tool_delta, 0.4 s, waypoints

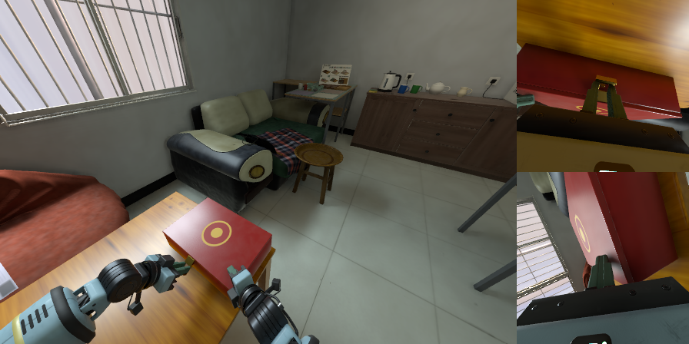R -89 591 277, -53 43 73, 24 90 -35, 0. L -259 615 299, 36 78 51, -82 0 57, 17. Base. Head 5 35. Camera 1249, 0 57 82, 100 0 0

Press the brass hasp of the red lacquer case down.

R501502502499500500500 L502501505500492500500 B500500500 E501500
